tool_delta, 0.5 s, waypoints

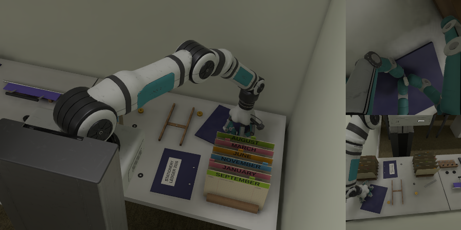R 284 1110 1036, -12 98 -15, -92 -6 38, 11, tips 0 -13 132, 92 -30 143, 8 13 133, -8 10 133, -93 -48 139. Base. Camera 1135, 2 69 72, 100 -2 0

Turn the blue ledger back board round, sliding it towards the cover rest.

R500500496500500500507t500496500i518494488m502501500r498503500l480511491 B500500500
